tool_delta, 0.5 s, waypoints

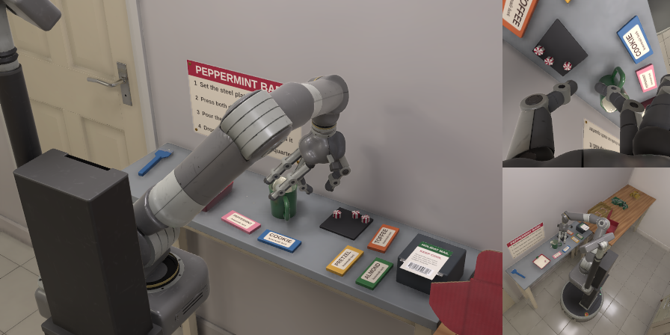R 129 930 1461, -4 98 17, -98 -1 -18, 31, tips 0 -28 176, 30 125 157, 0 26 178, -30 125 157. Camera 1049, -2 51 86, 100 5 0

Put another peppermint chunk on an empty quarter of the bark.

R539384541502500505500t500500500i500500499m500499500r500501499
